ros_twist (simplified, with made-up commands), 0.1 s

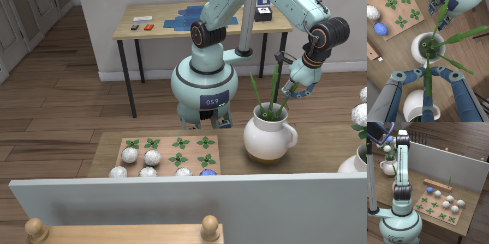R 460 117 356, -35 -4 -93, -21 98 4, 7, tips 0 -13 146, 12 7 146, -7 4 144. Base. Camera 1179 -424 930, -76 18 -63, 28 96 -6

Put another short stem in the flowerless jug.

twist: {linear: {x: -0.010, y: -0.003, z: -0.021}, angular: {x: 0.00, y: 0.00, z: 0.00}}
gripper: {position: 0.000}
thumb: {thumb_x: 0.000, thumb_y: 0.000, thumb_z: 0.000}
index: {index_x: 0.000, index_y: 0.000, index_z: 0.000}
middle: {middle_x: 0.000, middle_y: 0.000, middle_z: 0.000}
cmd_vel: {linear: {x: 0.000, y: 0.000}, angular: {z: 0.00}}
